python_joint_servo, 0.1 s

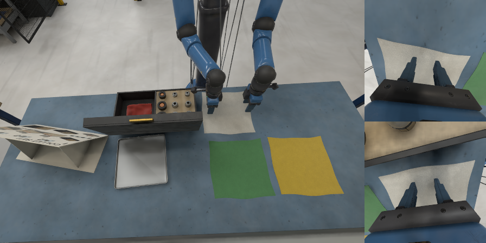R joints -16 9 88 0 -97 -69, 481 -102 42, 0 0 -100, -100 8 0, 45. L joints -16 12 85 0 -97 -78, 494 92 47, 1 -1 -100, 100 -8 1, 44. Torso joints 802. Base. Camera 933 -262 788, -46 1 -89, 9 100 -4
right.servo_j([-0.277, 0.163, 1.528, 0.000, -1.688, -1.210])
right.gripper.move(0.045)
left.servo_j([-0.288, 0.203, 1.492, 0.006, -1.685, -1.366])
left.gripper.move(0.044)
torso.move(0.802)
base.move(0.000, 0.000, 0.000)

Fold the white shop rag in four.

right.servo_j([-0.276, 0.168, 1.463, -0.002, -1.630, -1.213])
left.servo_j([-0.282, 0.221, 1.400, 0.004, -1.616, -1.371])
